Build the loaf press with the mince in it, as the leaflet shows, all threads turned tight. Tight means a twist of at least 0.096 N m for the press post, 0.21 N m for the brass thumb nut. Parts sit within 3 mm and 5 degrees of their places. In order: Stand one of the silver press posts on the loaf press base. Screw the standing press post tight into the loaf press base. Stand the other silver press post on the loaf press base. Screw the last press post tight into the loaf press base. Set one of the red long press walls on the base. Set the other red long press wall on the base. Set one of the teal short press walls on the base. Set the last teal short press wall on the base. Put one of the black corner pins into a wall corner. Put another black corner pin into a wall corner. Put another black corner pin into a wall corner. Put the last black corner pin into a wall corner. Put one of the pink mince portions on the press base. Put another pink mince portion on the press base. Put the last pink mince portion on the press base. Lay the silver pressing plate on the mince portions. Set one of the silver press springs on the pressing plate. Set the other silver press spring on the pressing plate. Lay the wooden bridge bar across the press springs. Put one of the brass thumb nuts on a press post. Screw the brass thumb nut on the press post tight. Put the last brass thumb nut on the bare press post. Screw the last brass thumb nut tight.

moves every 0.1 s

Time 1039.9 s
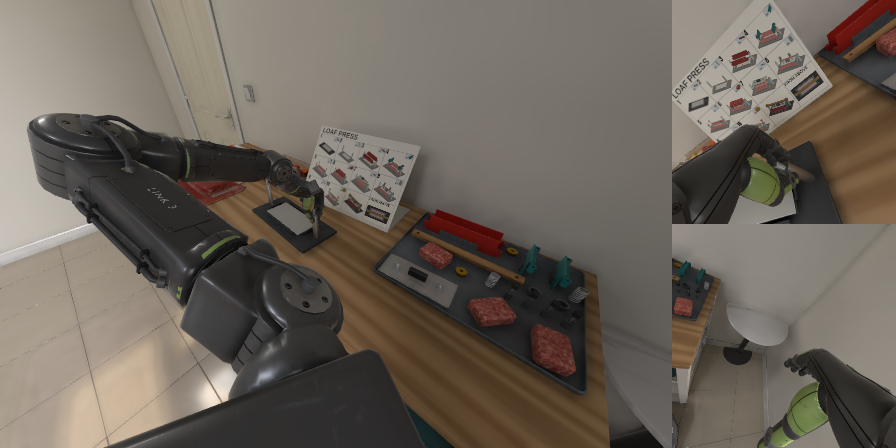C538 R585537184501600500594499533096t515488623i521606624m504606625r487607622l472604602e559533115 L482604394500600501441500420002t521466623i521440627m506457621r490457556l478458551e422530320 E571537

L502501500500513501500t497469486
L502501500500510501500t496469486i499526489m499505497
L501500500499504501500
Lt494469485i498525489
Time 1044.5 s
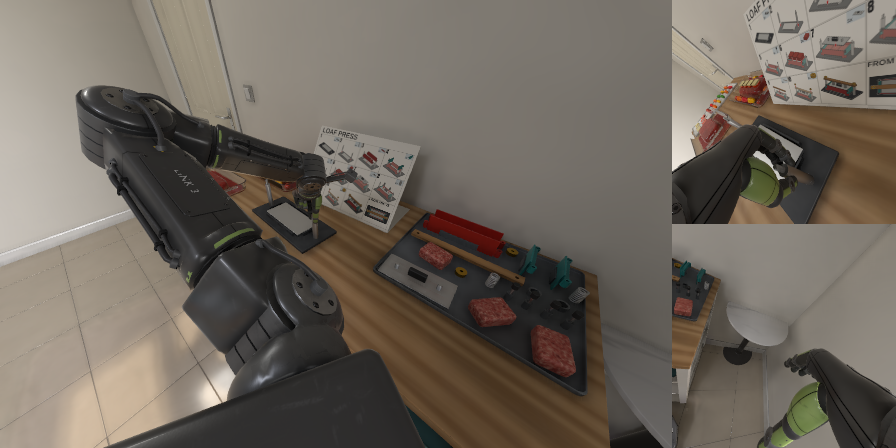C538 R585537184501600500594499533096t515488623i521606624m504606625r487607622l472604602e559533114 L482604393500600499520499402008t517468624i524444626m506446624r490459557l479459551e431524328 E571537

L501498499500522501500t500476491r500498499l500499499
Lt500473489i496517493m500510494
L501498500500503500500t498470487i495520491m499512493
Lt498468485i494521491m499513493
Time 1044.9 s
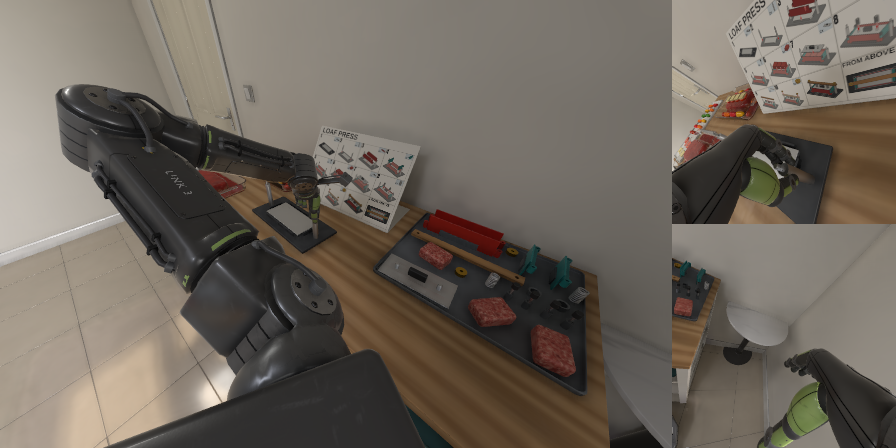C538 R585537184501600500594499533096t515488623i521606624m504606625r487607622l472604602e559534114 L482604393499600499505499400008t519467624i525443626m506446624r490458556l478459551e429523325 E571537

hold
Lt497468485
Lt497483494i492508496m498507496
Lt499500500i496499500m499500500
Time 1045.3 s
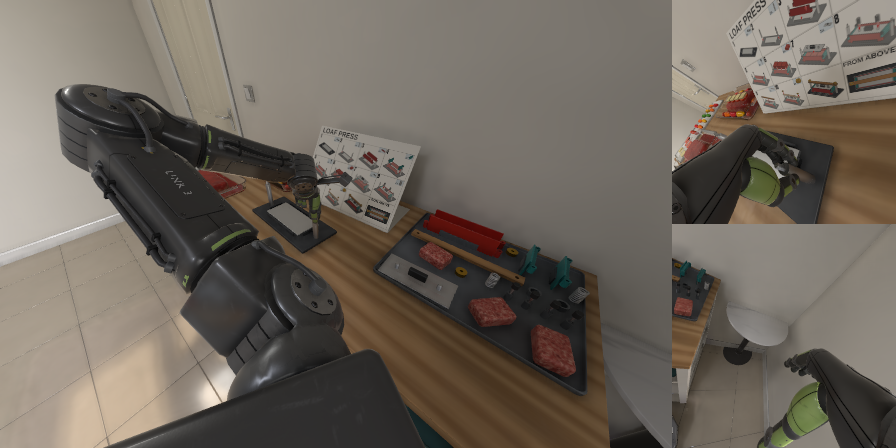C538 R585537184501600500594499533096t515488623i521606624m504606625r487607622l472604602e559534114 L482604394499600499505500400007t520468624i528445626m507446625r490458556l478459551e429523325 E571537

Lt499502500i497496501m500498500
Lt500504500i500496500m500496500
Lt498509500i499486500m500487500r500501502l500501501
Lt496510500i499487499m500485500r500503503l500502505
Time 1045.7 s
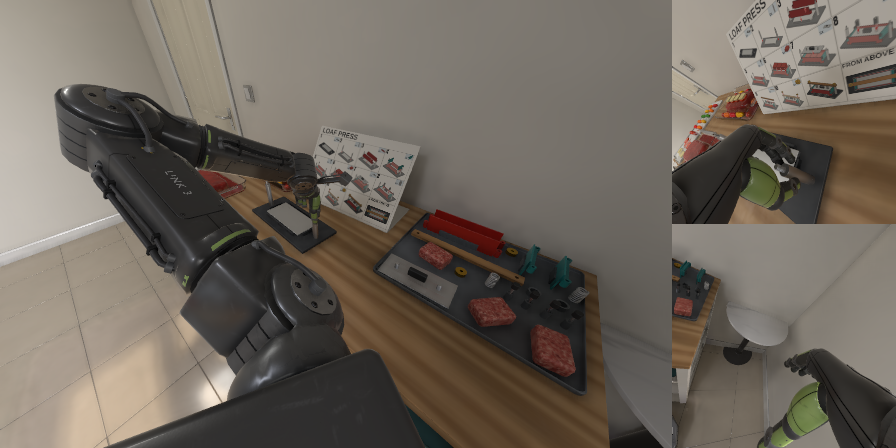C538 R585537184501600500594499533096t515488623i521606624m504606625r487607622l472604602e559534115 L482604394500600499505499400023t519475624i526435626m507437625r490458557l478459551e429523325 E571537

Lt496504500i498492499m499490500r500501506
Lt497499500i498499499m499497500r500501504
L501493499r500500503l501500502
L501481499t499498500i499501500m500501500r500500502l501500502
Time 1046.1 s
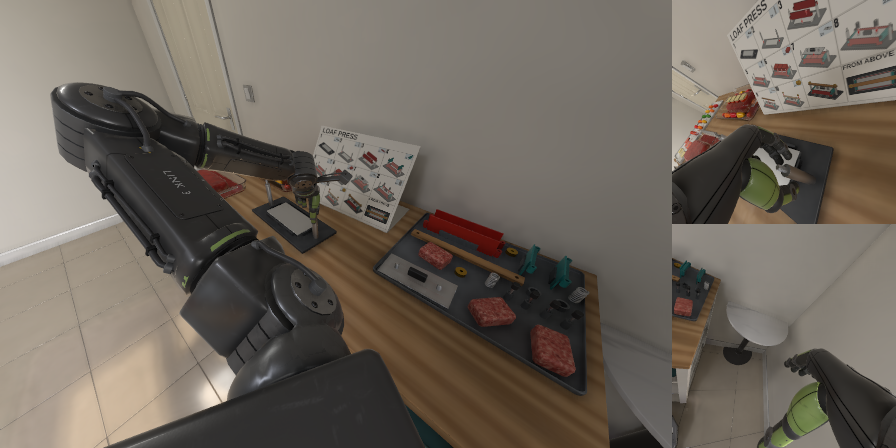C538 R585537184501600500594499533096t515488623i521606624m504606625r487607622l472604602e559534114 L482602393500600499505499400030t516476624i524431625m506431625r490460562l478461556e429523325 E571537

L502471500t500496500r500500504l501500504
L504466500t501486497i499506499m500505499r500500502l500500501e497495490
L513471499500502500500t500496500i500502500m500502500r500500502l500500502e495507499
L527481499500505500500t501485496i499508498m500508498r500500499l500500499e501511511
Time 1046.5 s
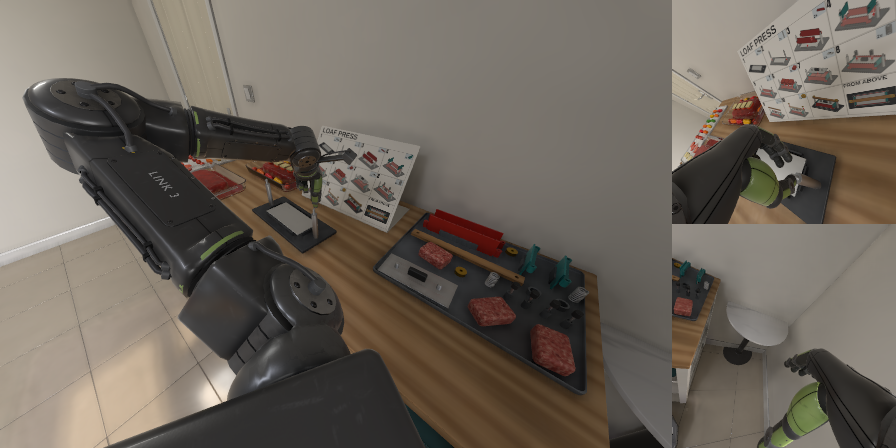C538 R585537184501600500594499533096t515488623i521606624m504606625r487607622l472604602e559533115 L485589393500600500503500400018t516468623i523435625m506434624r490460565l478461559e427522322 E571537

L542492500500507500500t499500500i500501500m500501500r500500501l500500501e512508523
L554499500500509500500t501489497i499506499m500506499r500500498l500500499
L560502499500511500500t499510503i501497502m500497502r500500501l500500501
L561505498500511500500i501497501
